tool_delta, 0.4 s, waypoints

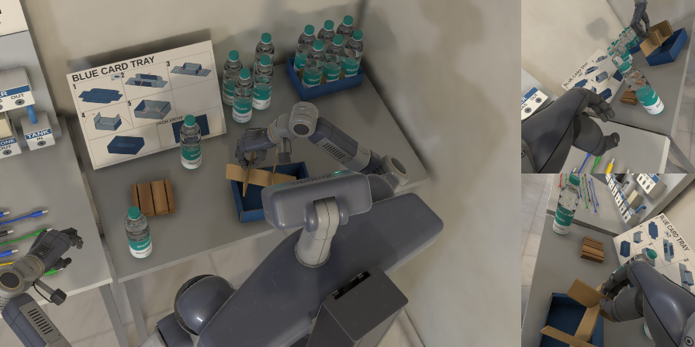R 66 1458 976, -5 100 -5, -98 -4 17, 0, tips 16 40 124, 25 53 125, 7 52 125, -10 43 56, -22 41 51. L -362 1442 689, 15 93 34, -37 38 -85, 26, tips 15 -26 124, 23 -67 125, 6 -67 125, -10 -40 66, -22 -39 59. Base. Camera 1635, 6 84 54, 100 -7 0

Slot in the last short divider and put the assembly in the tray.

R489453502502500480500t501525488i497489495m498485491r500500499l500500500 L500500500500500500499i500500500m500500500r500500500l500500500 B500500500
